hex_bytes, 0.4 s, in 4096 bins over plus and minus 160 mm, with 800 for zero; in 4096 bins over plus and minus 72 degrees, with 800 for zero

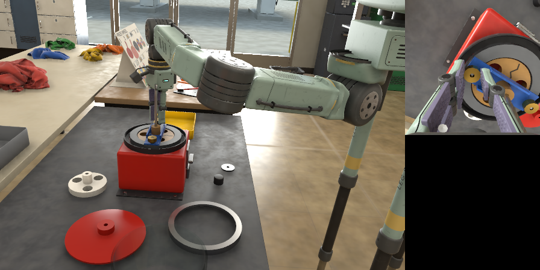R -109 378 942, 0 100 0, 51 0 -86, 23. Base. Camera 554, 2 42 91, 100 -6 0

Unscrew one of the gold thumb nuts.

7F97FE7FE80180059EB9B800800800
